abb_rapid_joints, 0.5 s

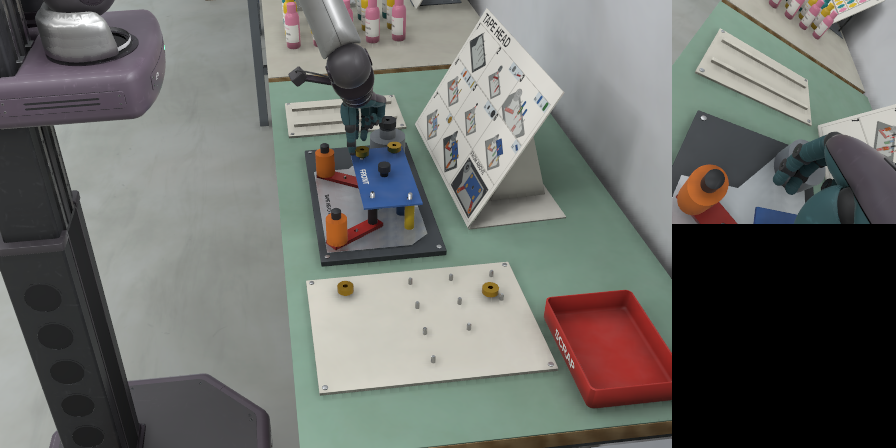R joints -31 70 -27 100 -70 -53 32, 488 173 96, 0 0 -100, 32 95 0, 43, tips 17 16 125, 23 74 126, 6 73 126, -10 41 66, -21 39 59. Torso joints 907. Base. Camera 330 -1174 845, 7 82 -57, 99 -11 -3
MoveAbsJ [-30.7,70.3,-26.6,99.8,-70.0,-53.1,31.6], vmax, fine, tool0;
g_MoveTo 42.6;
Set_thumb [17.3,16.0,124.9];
Set_index [23.3,73.7,125.7];
Set_middle [6.2,73.4,125.7];
Set_ring [-10.0,40.6,65.7];
Set_little [-21.3,38.9,59.3];
Set_torso [907.3];
Set_base [0.0,0.0,0.0];

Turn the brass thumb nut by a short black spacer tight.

MoveAbsJ [-27.7,71.8,-27.8,94.5,-74.5,-54.1,35.5], vmax, fine, tool0;
g_MoveTo 35.5;
Set_thumb [13.2,22.9,123.8];
Set_ring [-10.1,40.5,65.5];
Set_little [-20.9,38.9,59.3];
Set_base [0.0,0.1,0.0];
